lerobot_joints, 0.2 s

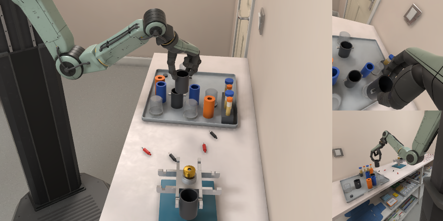R joints -47 16 110 25 -96 -34, 368 454 213, 0 1 -100, 0 100 1, 44, tips 20 24 148, 30 87 149, 8 87 150, -13 51 68. Torso joints 816. Base. Camera 1317 -233 883, -68 44 -58, 54 84 0
{"j1.pos": -46.7, "j2.pos": 16.4, "j3.pos": 109.5, "j4.pos": 25.1, "j5.pos": -96.1, "j6.pos": -33.7, "grip.pos": 38, "thumb_x.pos": 19.6, "thumb_y.pos": 24.3, "thumb_z.pos": 148.3, "index_x.pos": 30.4, "index_y.pos": 87.2, "index_z.pos": 149.4, "middle_x.pos": 7.9, "middle_y.pos": 87.3, "middle_z.pos": 149.8, "ring_x.pos": -13.4, "ring_y.pos": 51.3, "ring_z.pos": 67.7, "t1.pos": 816.5, "forward.pos": 0.0, "left.pos": 0.0, "turn_left.pos": 0.0}

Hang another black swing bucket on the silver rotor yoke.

{"j1.pos": -40.5, "j2.pos": 18.8, "j3.pos": 106.7, "j4.pos": 27.8, "j5.pos": -98.6, "j6.pos": -39.0, "grip.pos": 26, "thumb_x.pos": 20.7, "thumb_y.pos": 41.8, "thumb_z.pos": 144.6, "index_x.pos": 29.4, "index_y.pos": 78.2, "index_z.pos": 147.6, "middle_x.pos": 7.8, "middle_y.pos": 77.5, "middle_z.pos": 146.9, "ring_x.pos": -13.4, "ring_y.pos": 50.5, "ring_z.pos": 68.1, "t1.pos": 816.5, "forward.pos": 0.0, "left.pos": 0.0, "turn_left.pos": 0.0}
